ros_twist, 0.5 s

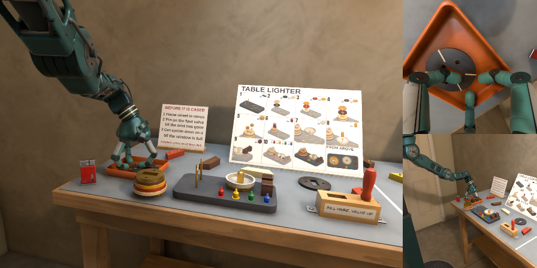R 592 -56 11, 1 6 -100, 5 100 6, 35, tips 0 -26 136, 22 13 136, -22 13 136. Base. Camera -139 -226 300, 97 -5 -24, -4 -100 4

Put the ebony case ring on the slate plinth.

twist: {linear: {x: -0.002, y: 0.000, z: 0.060}, angular: {x: 0.00, y: 0.00, z: 0.00}}
gripper: {position: 0.035}
thumb: {thumb_x: 0.000, thumb_y: 0.000, thumb_z: 0.000}
index: {index_x: 0.000, index_y: 0.000, index_z: 0.000}
middle: {middle_x: 0.000, middle_y: 0.000, middle_z: 0.000}
cmd_vel: {linear: {x: 0.000, y: 0.000}, angular: {z: 0.000}}
